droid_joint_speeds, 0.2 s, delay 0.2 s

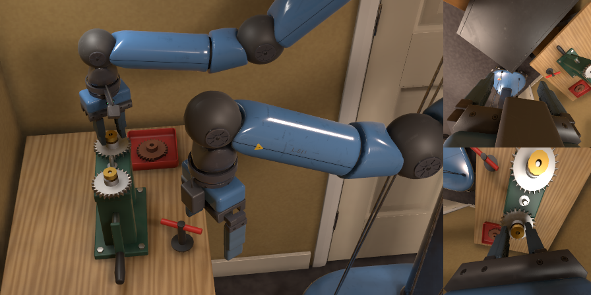R joints 28 40 57 0 -98 66, 595 -491 237, 0 0 -100, 100 -8 0, 35. L joints -25 53 62 0 -115 25, 636 -46 391, 0 0 -100, 0 -100 0, 94. Torso joints 802. Base. Camera 987 454 1142, -43 -59 -69, -81 58 1

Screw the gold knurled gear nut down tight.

[0.00, 0.00, -0.01, 0.01, 0.01, -2.22, 0.63, 0.00, 0.00, 0.01, 0.00, 0.00, 0.00, 0.00, 0.000, 0.000, 0.000, 0.00]
